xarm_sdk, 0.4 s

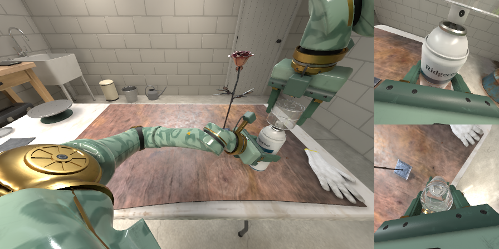R 574 75 1047, 20 -2 -98, -9 -100 0, 63. L 578 69 909, 76 -54 -37, -58 -82 0, 65. Camera 201 61 1225, 55 56 -62, 71 -71 0
right.set_servo_cartesian([574.2, 74.6, 1046.8, 180.0, -11.6, -4.9])
right.set_gripper_position(484)
left.set_servo_cartesian([577.9, 69.5, 908.9, -179.9, -68.4, -35.4])
left.set_gripper_position(505)

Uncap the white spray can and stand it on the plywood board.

right.set_servo_cartesian([573.9, 74.8, 1068.2, 179.9, -11.6, -5.0])
right.set_gripper_position(410)
left.set_servo_cartesian([577.6, 69.8, 910.0, -179.9, -68.5, -35.5])
left.set_gripper_position(428)
